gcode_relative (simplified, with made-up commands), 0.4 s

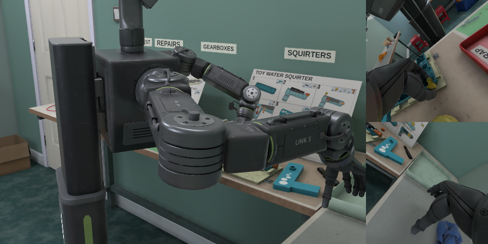R 378 -428 938, 0 0 -100, 97 26 0, 81, tips 13 -10 103, 18 89 104, 3 90 105, -11 90 102, -24 88 86. L 457 151 834, 0 0 -100, 84 54 0, 20, tips 13 -17 104, 13 -62 105, 5 -37 61, -8 -34 52, -18 -33 46. Base. Camera -201 -975 1323, 36 89 -29, 93 -38 -1

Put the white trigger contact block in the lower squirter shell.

T2 G91 G1 X0.1 Y0.1 Z26.1 A0.0 B0.0 C0.0 S20.0
T2 M100 (middle) 0.0 0.0 1.3
T2 M100 (ring) 0.3 0.2 1.4
T2 M100 (little) 0.3 -0.4 1.1
